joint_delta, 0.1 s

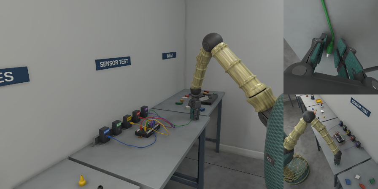R joints 146 20 -61 112 35 -39 63, 386 -756 21, 1 -1 -100, 47 -88 1, 29. Torso joints 531. Base. Camera 666 799 590, 9 -97 -23, -100 -9 -4

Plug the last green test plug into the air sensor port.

R499502501500501503499500 B500500500
